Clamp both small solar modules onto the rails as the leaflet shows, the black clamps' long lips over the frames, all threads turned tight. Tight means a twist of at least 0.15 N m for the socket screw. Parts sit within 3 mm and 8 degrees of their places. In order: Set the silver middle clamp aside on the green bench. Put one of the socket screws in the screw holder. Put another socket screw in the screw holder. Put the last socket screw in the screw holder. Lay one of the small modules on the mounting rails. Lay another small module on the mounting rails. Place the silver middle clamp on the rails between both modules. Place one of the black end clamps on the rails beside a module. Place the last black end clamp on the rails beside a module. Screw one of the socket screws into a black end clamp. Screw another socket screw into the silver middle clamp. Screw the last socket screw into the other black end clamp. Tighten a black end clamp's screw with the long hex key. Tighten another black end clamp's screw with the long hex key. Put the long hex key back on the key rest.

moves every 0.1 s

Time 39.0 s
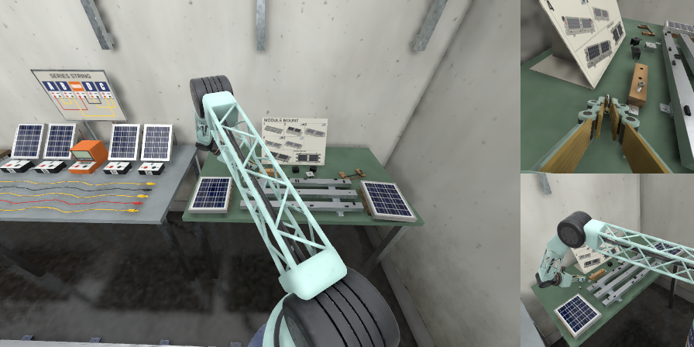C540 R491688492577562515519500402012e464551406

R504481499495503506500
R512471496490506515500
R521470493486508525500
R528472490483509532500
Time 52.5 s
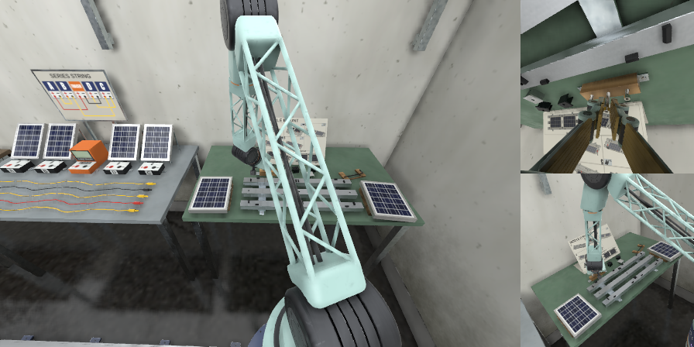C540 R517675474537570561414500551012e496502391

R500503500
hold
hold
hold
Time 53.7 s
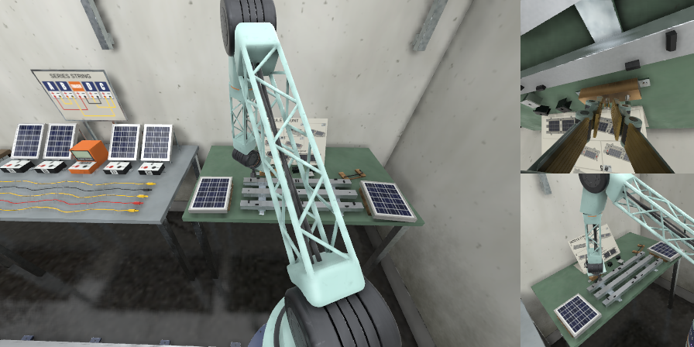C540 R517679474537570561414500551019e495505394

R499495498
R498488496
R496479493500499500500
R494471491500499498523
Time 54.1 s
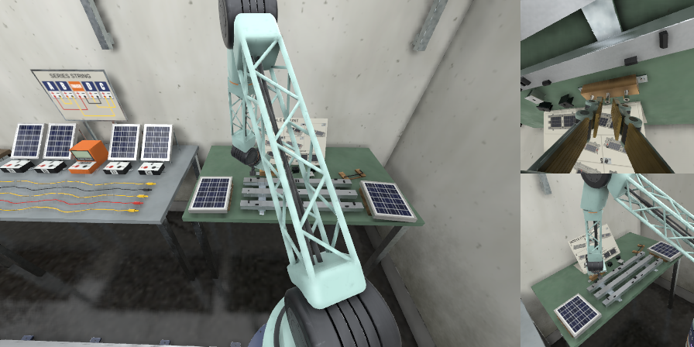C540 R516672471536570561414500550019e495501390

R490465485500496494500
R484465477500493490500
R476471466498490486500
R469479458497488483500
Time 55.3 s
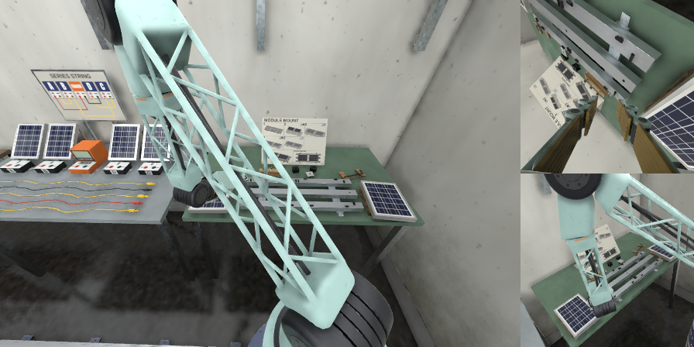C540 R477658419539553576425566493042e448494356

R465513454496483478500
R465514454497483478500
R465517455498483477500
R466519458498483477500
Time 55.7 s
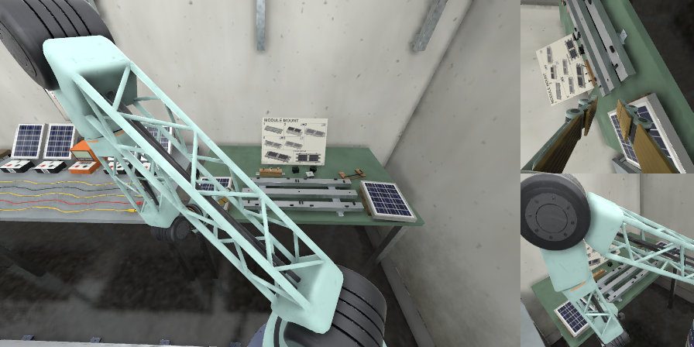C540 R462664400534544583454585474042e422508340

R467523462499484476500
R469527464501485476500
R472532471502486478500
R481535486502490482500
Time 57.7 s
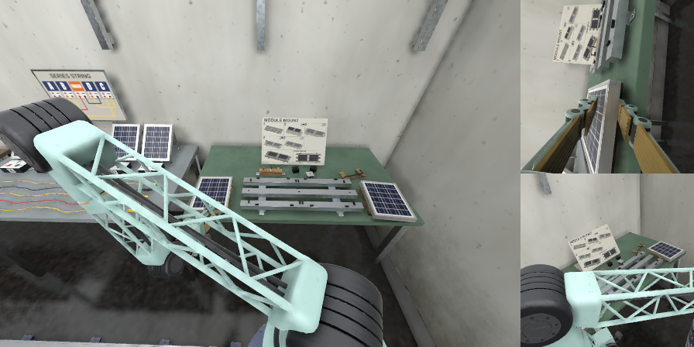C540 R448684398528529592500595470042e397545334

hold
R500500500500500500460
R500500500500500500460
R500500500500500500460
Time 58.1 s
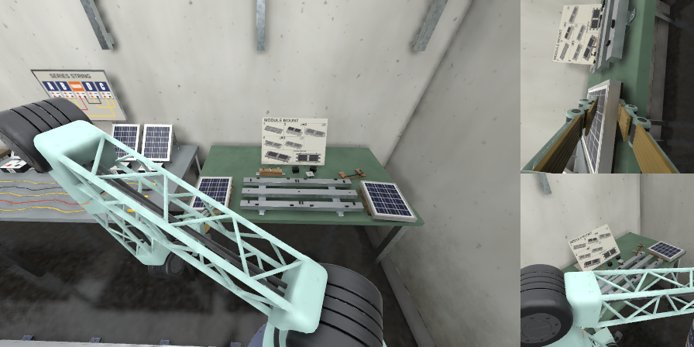C540 R448684398528529592500595470035e397545334

R500500500500500500460
hold
hold
hold
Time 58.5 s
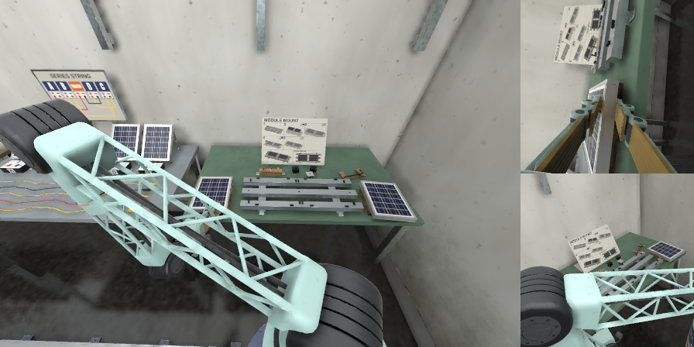C540 R448684398528528592499596471031e396546334

hold
R499492501
R499481502
R500468504
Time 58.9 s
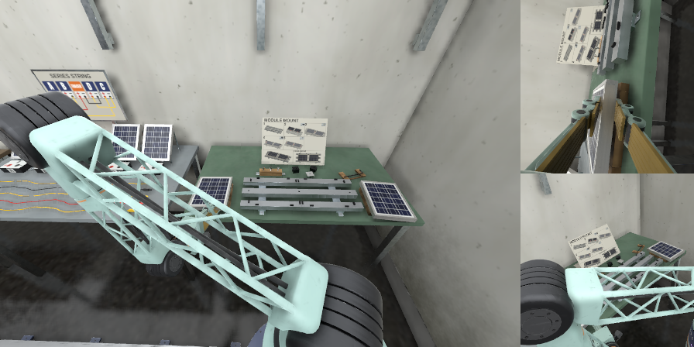C540 R448679399528528592499596471027e398542333

R500460507497499499500
R500463510492499499500
R500471510488500500500
R501475511487500500500
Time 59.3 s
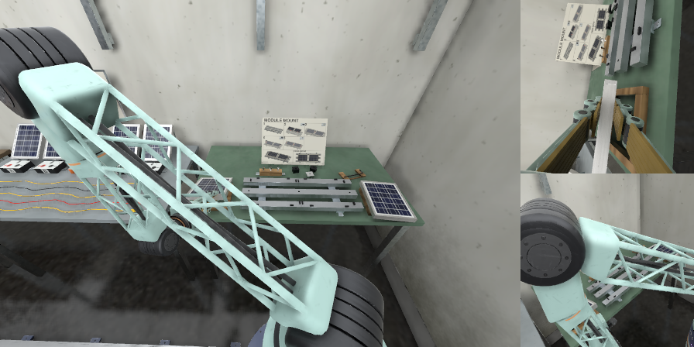C540 R448665403528539588500591459024e412517334

R501475512487500500500
R501475515486500500500
R501475516486500500500
R501475518486499501500
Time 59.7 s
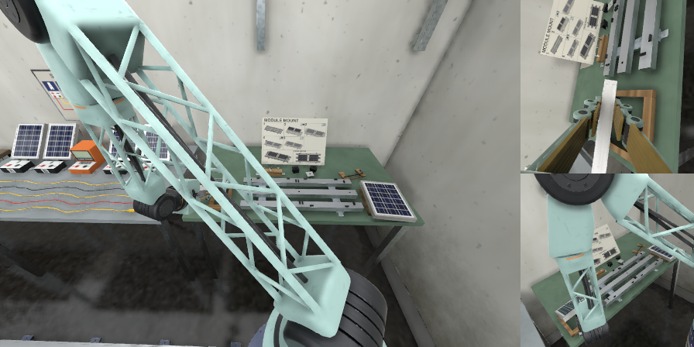C540 R448655409529558576500579439024e435491335

R501475521486499501500
R501475524485499501500
R500476525486499501500
R499479525488499501500
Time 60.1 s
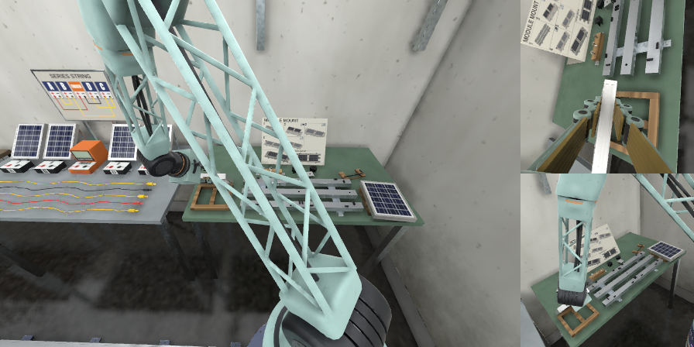C540 R448646418529574561500564423024e458474336

R499482525490499501500
R500484525491499500500
R500485525491499500500
R500487526490499500500
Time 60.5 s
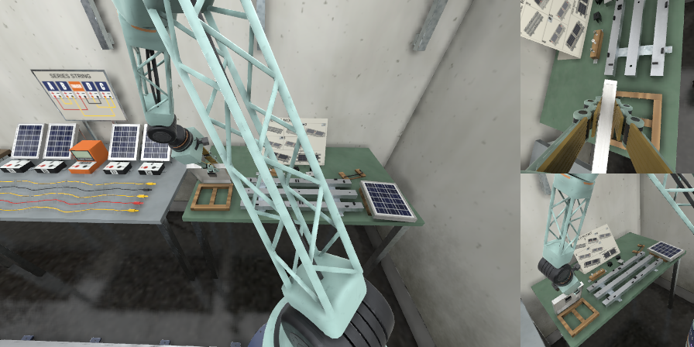C540 R448638429528585544500546411024e469470340

R500488526490499500500
R500490523492500501500
R500494518495499501510
R500497511499499501507
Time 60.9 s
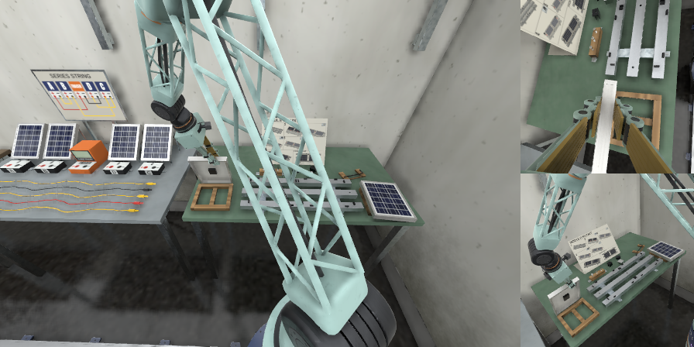C540 R448635438528591531500532405024e474472347

hold
hold
hold
R501501500501499503500
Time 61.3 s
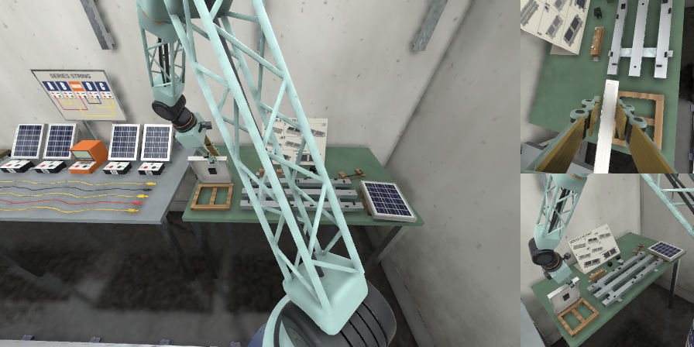C540 R448635438527591532500534406031e474472347

R501500500500498506500
R502500500500496512500
R502500500500494516500
R503499500500494516500
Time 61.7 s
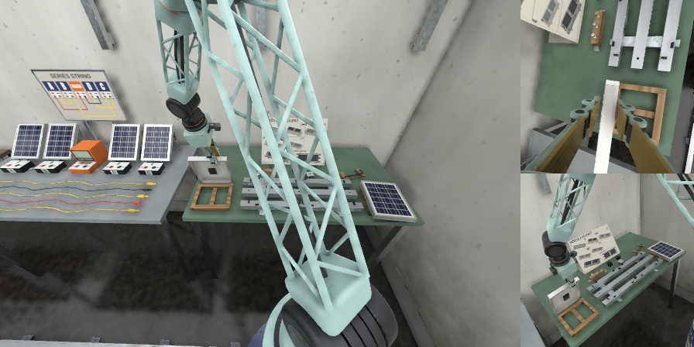C540 R449635438509594534500534406031e482468346

R501499500500495512500
R500499501500498507500
R501500500499500503469
R500500500
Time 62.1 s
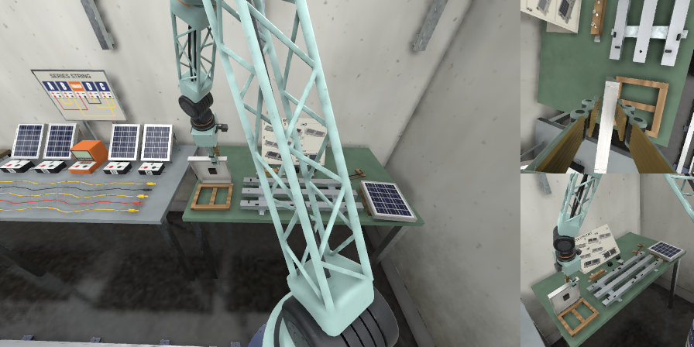C540 R449635438500594534499534406030e489465345

R500500500500500500500
hold
R499499501
R495497503499501498500
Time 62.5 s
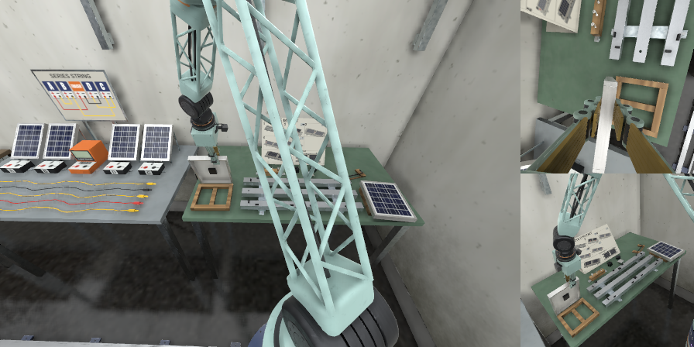C540 R449635438500594534500534406023e488465345

R490493506497501495500
R482489509495502492500
R476486512494503490500
R474485514495503490500
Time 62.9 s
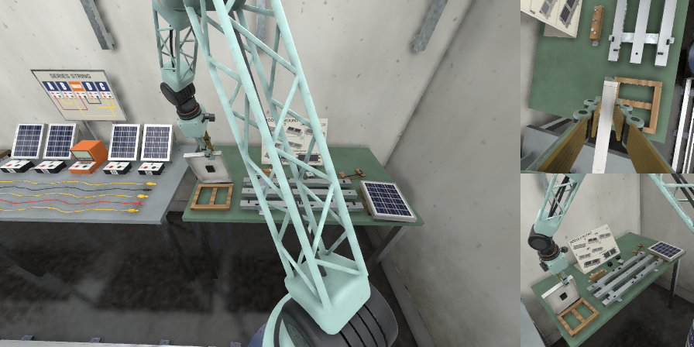C540 R441629442515596523499523403023e481470348

R476485514496502492500
R485480510499502497500
R498472505501504501500
R518469499502510504500
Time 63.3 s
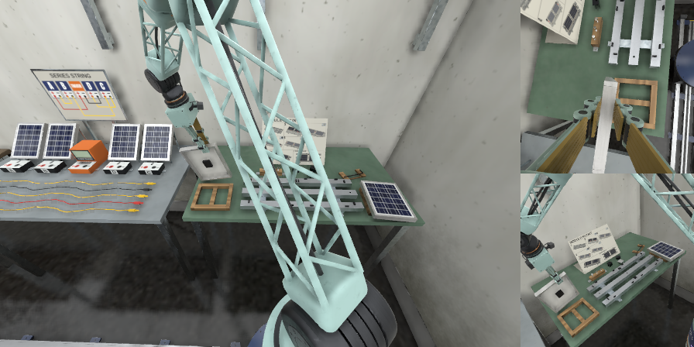C540 R437621446522596518495520402023e475474352

R535471496502516504500
R548479495500520503500
R554483493498521502500
R557488494498521501500
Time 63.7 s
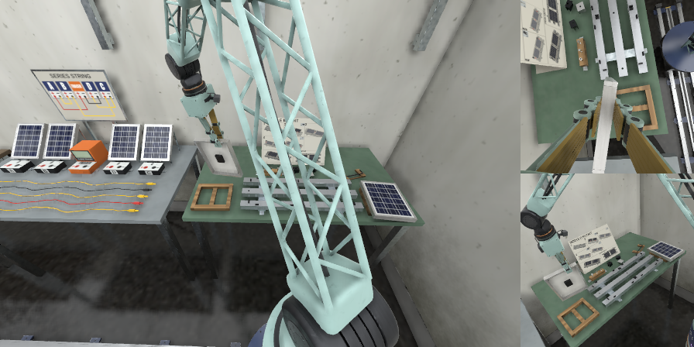C540 R457613443520597511466517407023e488467348

R557489493498521500500
R557489493499521500500
R557491494499521500500
R557492494499521500500
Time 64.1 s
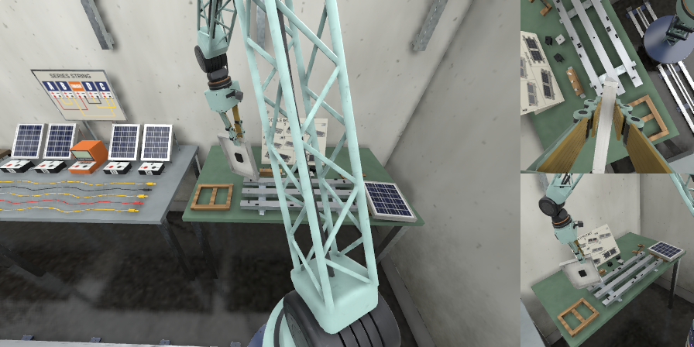C540 R481609440520598502439514422023e500463348

R554492494499520500500
R536494496500513499500
R514496498
R500498499501501497500
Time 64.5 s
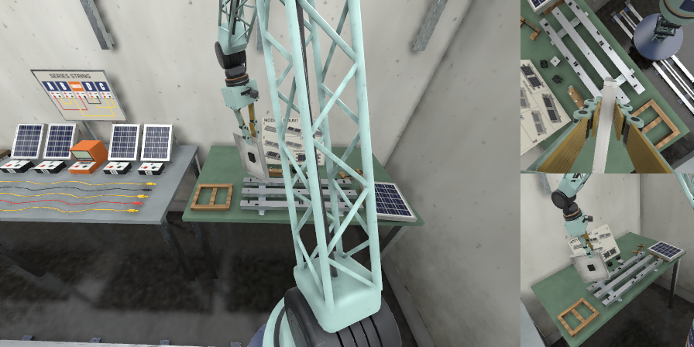C540 R494608439520598498428513432023e509461347

hold
hold
R524496498500509502500
R548494495500518502500
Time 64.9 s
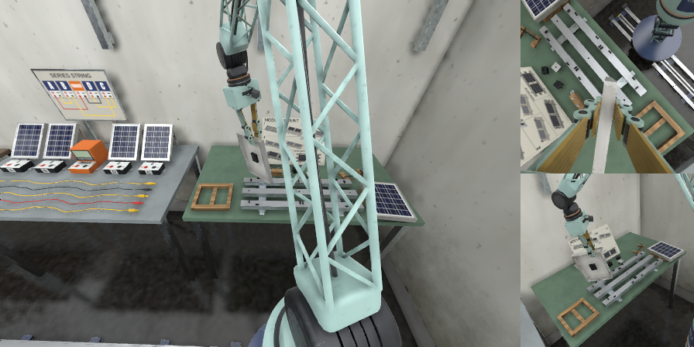C540 R500608438521598495422514439023e510461348

R560493494499522503500
R558494493499523501500
R557496494499523499500
R556497493499523498500
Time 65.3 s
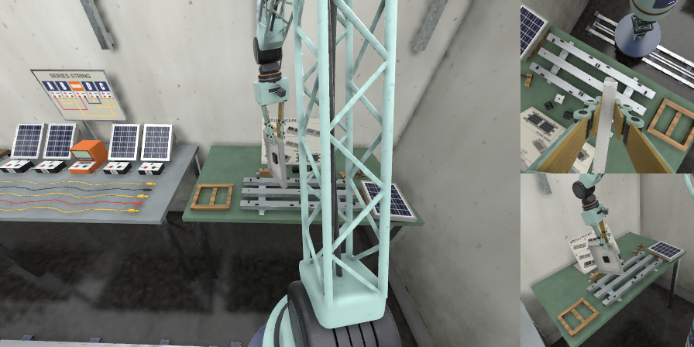C540 R524606435513598487406509468023e524459348

R556499493499524499500
R552502494498524499500
R537509496498519499500
R520514498498513499500
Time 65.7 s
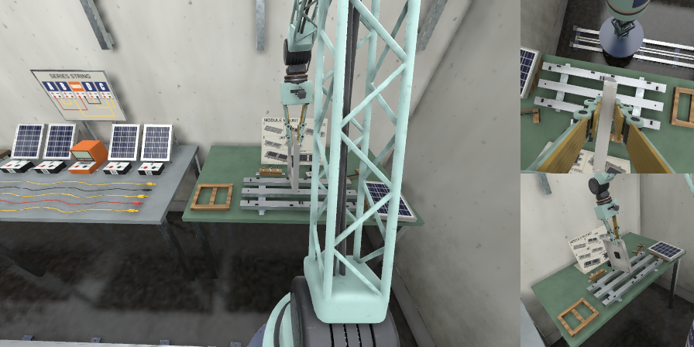C540 R542609433506598480400506499023e535460351

R507513498499506498500
R502508500
R499503500
hold
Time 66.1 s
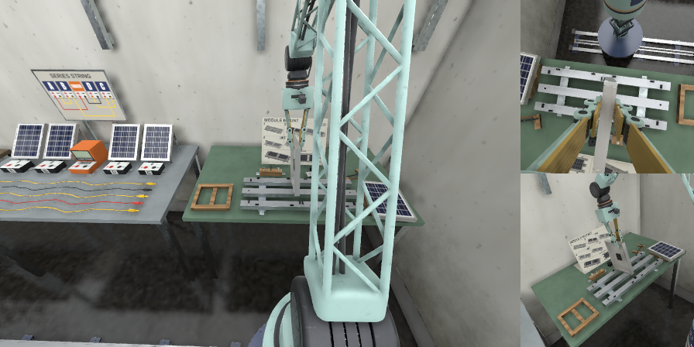C540 R544613433508598479400508502023e536462354

hold
hold
R500501500500501499500
R500503499
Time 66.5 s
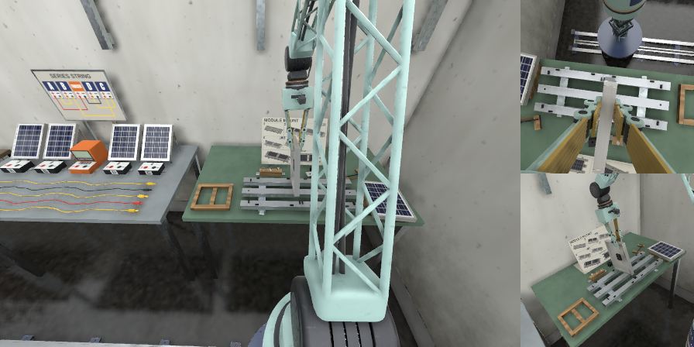C540 R544613433508597479400509503023e536463354

R500505499
R499506499
R499507497501500499500
R498506492502500499500
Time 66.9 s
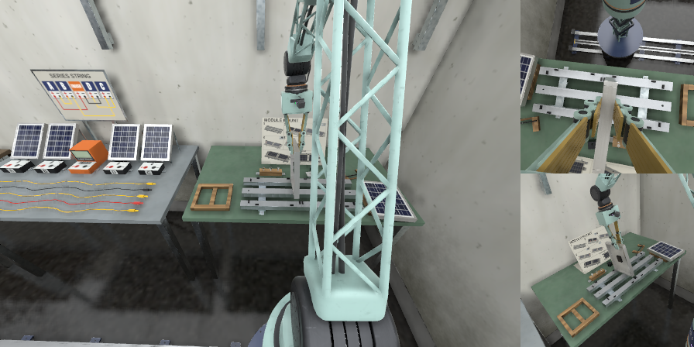C540 R544617432508597479400509503023e536463355

R496505486506499498500
R495506480508499498500
R494507477508499497500
R494507478506499497500
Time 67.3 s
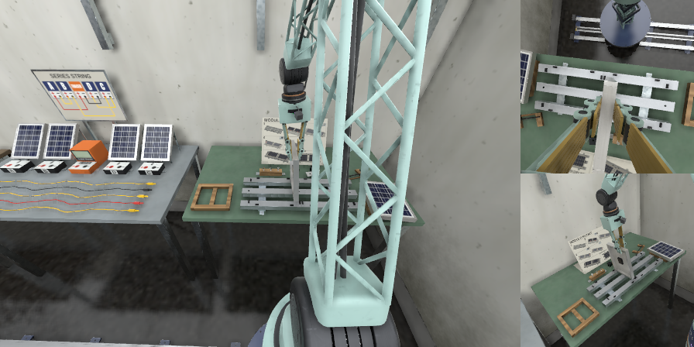C540 R541621424513599494401513503023e533457345

R488507483505499494500
R481506488503499491500
R472506494500500487500
R467507499499500486500
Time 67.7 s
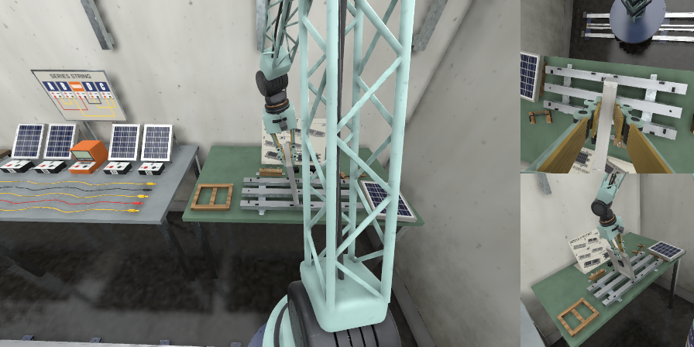C540 R534624419526597498403526503023e524456341

R464510501499500485500
R465513500499499484500
R466517501500499483500
R466519501500499482500
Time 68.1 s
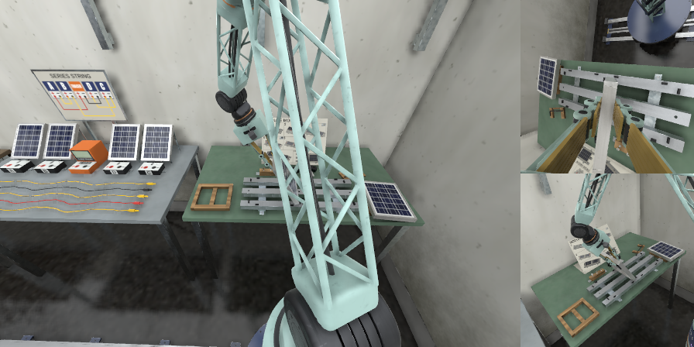C540 R518630420554584497416554504023e504465352

R468522501499499482500
R470525501499499482500
R474527501500499483500
R476528500500499484500
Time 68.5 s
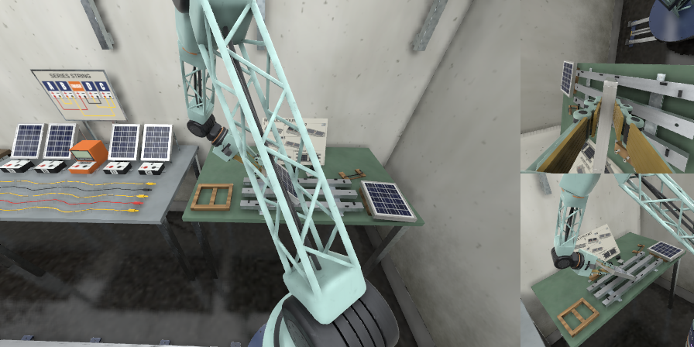C540 R506641420576565496435576502023e478484366

R479528500500499485500
R482529500500499485500
R484530501500499485500
R486530501500499486500
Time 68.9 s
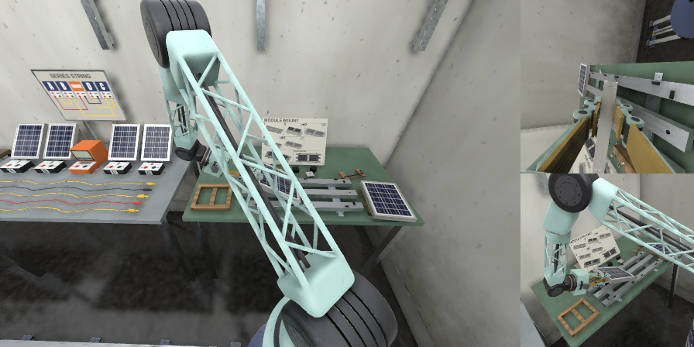C540 R498653420589545496455589502023e457508377

R489529500500499487500
R493523500500499490500
R496515500500499494500
R498506499
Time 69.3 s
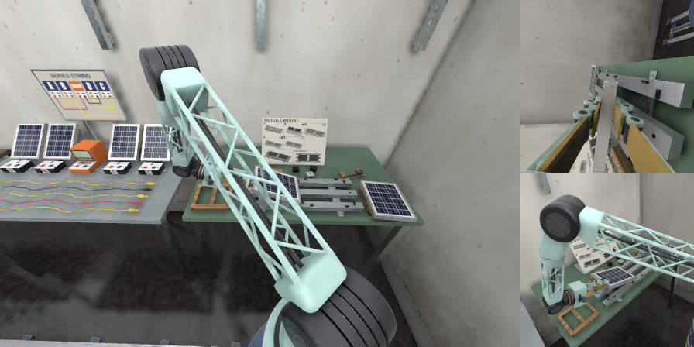C540 R495662420595530497470595501023e446528384

R500501499500500501500
R500500500
hold
R500499500500500500500
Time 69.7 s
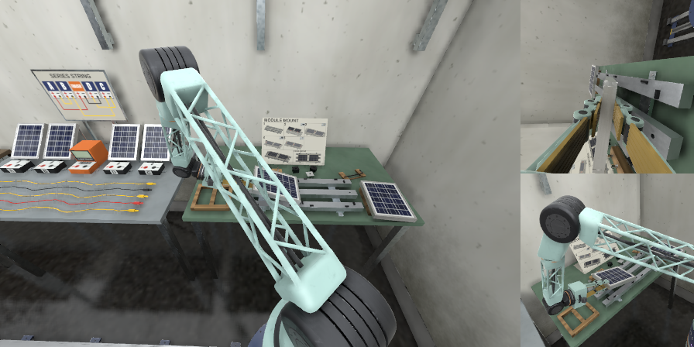C540 R494662420595531496469595501023e445529384

hold
hold
hold
hold
R500499500
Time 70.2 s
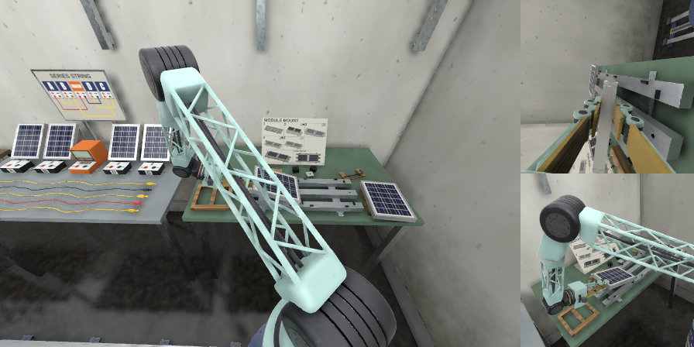C540 R495662420595531497469595501023e445529384

hold
hold
hold
R500500500500500500519
hold
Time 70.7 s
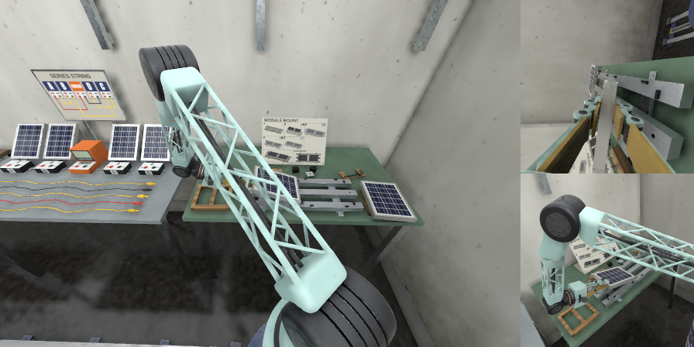C540 R495661420595531496469595501023e445528384

hold
hold
hold
hold
R500500500
